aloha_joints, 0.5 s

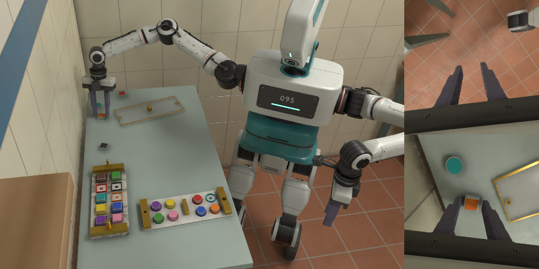R joints 52 118 -83 67 127 -68 -68, 155 -758 25, 17 4 -98, -20 98 0, 44. L joints 118 44 -110 103 -71 86 -37, 449 210 113, 0 0 -100, -100 3 0, 38. Torso joints 277. Base. Camera 1256 33 1014, -73 -22 -64, -32 94 5
[2.055, 0.772, -1.914, 1.797, -1.235, 1.505, -0.648, 0.30, 0.903, 2.051, -1.444, 1.177, 2.214, -1.195, -1.184, 0.34, 0.277, 0.000, 0.000, 0.000]

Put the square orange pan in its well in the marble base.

[2.055, 0.772, -1.914, 1.797, -1.235, 1.505, -0.648, 0.30, 0.909, 2.046, -1.458, 1.177, 2.216, -1.183, -1.186, 0.16, 0.277, 0.000, 0.000, 0.000]
